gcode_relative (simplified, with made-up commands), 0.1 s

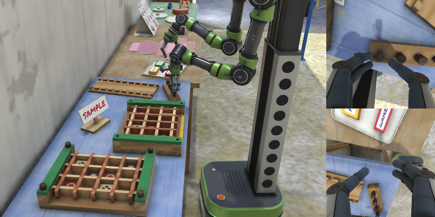R 438 -391 149, -1 0 -100, -99 -15 1, 48, tips 0 -33 145, 12 32 147, -12 32 147. L 436 -38 85, 0 0 -100, 17 -99 0, 30, tips 0 24 145, 12 -23 147, -12 -23 147. Base. Camera 566 1769 914, -3 -88 -47, -100 3 1

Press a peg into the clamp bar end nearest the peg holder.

T1 G91 G1 X0.0 Y0.0 Z0.0 A0.0 B0.0 C0.0 S48.4
T2 G91 G1 X0.6 Y0.5 Z0.5 A0.0 B0.0 C0.0 S29.7
